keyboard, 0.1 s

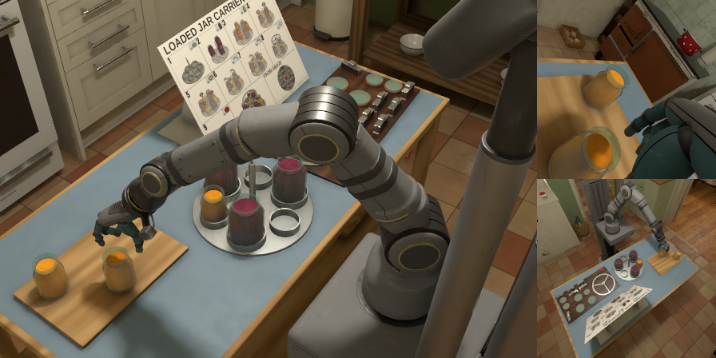R -277 905 775, 0 100 0, -98 0 22, 42, tips 13 2 104, 13 76 106, 5 37 62. Base. Camera 1816, 0 69 73, 100 0 0

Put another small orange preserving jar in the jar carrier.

> x1
